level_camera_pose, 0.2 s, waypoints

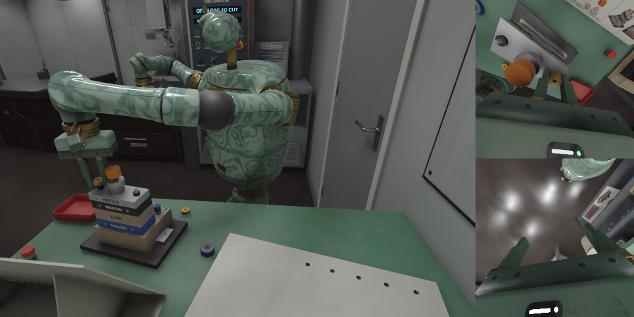R -409 311 1125, 0 100 0, 61 0 -79, 110. L -343 311 524, 0 100 0, -99 0 -11, 23. Base. Camera 497, -1 44 90, 100 2 0
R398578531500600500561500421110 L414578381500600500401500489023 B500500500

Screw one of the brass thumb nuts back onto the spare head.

L414578381500600500408500538000
